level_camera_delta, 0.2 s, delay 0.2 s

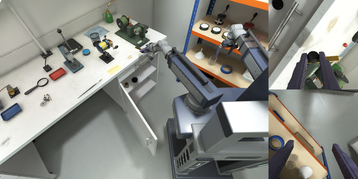R 644 871 909, 0 100 0, -100 0 2, 80. L -1 783 925, -55 63 55, -81 -58 -14, 23. Camera 1736, -7 81 58, 100 9 0

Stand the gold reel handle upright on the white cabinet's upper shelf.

R500500500 L542502515463543535494
